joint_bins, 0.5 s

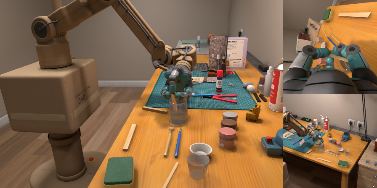R joints 7 68 142 -66 96 -87, 627 -270 115, -21 -89 -40, 10 39 -91, 12, tips 0 -12 109, 16 9 111, -16 9 111. Torso joints 87. Camera 688 -1022 388, -21 92 -34, 98 20 -6

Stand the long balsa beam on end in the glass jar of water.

128 128 128 128 128 128 53 128 120 129 130 129 128 125 130 128 128
